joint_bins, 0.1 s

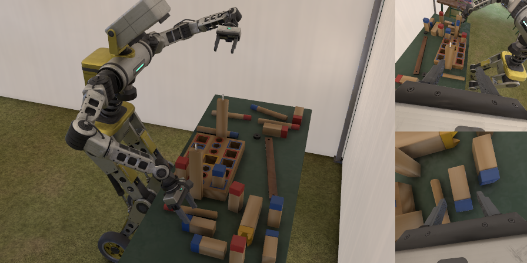R joints 95 77 -123 96 -109 34 31, 484 -442 79, 50 0 -87, 0 -100 0, 69. L joints 67 76 -43 87 -38 96 -65, 400 314 391, 0 -87 -50, -100 0 0, 71. Torso joints 368. Base. Camera 830 -1422 1162, -25 78 -57, 95 31 0

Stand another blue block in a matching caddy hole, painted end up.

125 126 128 126 127 125 129 160 128 128 128 128 128 128 128 164 128 128 128 128
